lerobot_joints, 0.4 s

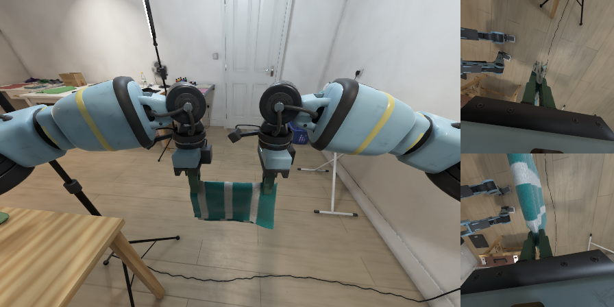R joints 128 26 -83 96 -77 101 -16, 485 -92 511, -8 0 -100, 100 -2 -8, 9. L joints 131 24 -88 93 -74 99 159, 492 90 507, -9 1 -100, 100 -3 -9, 9. Torso joints 380. Base. Head 0 34. Camera 213 0 800, 82 0 -57, 0 -100 0
{"right_j1.pos": 127.7, "right_j2.pos": 25.6, "right_j3.pos": -83.2, "right_j4.pos": 96.0, "right_j5.pos": -76.6, "right_j6.pos": 101.0, "right_j7.pos": -16.2, "right_grip.pos": 8, "left_j1.pos": 130.6, "left_j2.pos": 24.5, "left_j3.pos": -87.8, "left_j4.pos": 93.5, "left_j5.pos": -74.3, "left_j6.pos": 98.8, "left_j7.pos": 158.7, "left_grip.pos": 8, "t1.pos": 380.0, "forward.pos": 0.0, "left.pos": 0.0, "turn_left.pos": 0.0, "pan.pos": 0.1, "tilt.pos": 34.5}

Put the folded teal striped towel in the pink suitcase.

{"right_j1.pos": 127.8, "right_j2.pos": 25.7, "right_j3.pos": -83.2, "right_j4.pos": 96.1, "right_j5.pos": -76.6, "right_j6.pos": 101.1, "right_j7.pos": -15.9, "right_grip.pos": 4, "left_j1.pos": 130.6, "left_j2.pos": 24.5, "left_j3.pos": -87.8, "left_j4.pos": 93.7, "left_j5.pos": -74.4, "left_j6.pos": 98.8, "left_j7.pos": 158.6, "left_grip.pos": 5, "t1.pos": 380.0, "forward.pos": -5.0, "left.pos": -30.7, "turn_left.pos": -15.0, "pan.pos": 0.1, "tilt.pos": 34.4}
